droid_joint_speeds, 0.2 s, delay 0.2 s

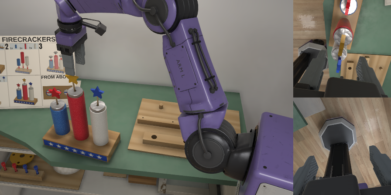R joints 128 46 85 127 87 113 -136, 325 -108 363, 0 0 -100, 0 -100 0, 94. L joints 156 25 -68 76 38 -87 46, 279 706 351, -2 1 -100, 100 6 -2, 56. Torso joints 830. Base. Camera -399 226 894, 73 26 -64, 36 -93 3

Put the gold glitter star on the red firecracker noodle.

[0.00, -0.02, 0.01, 0.00, 0.01, 0.00, 0.03, 0.00, 0.06, -0.68, 0.18, 0.80, 0.11, 0.24, 0.03, 0.00, 0.000, 0.000, 0.000, 0.00]
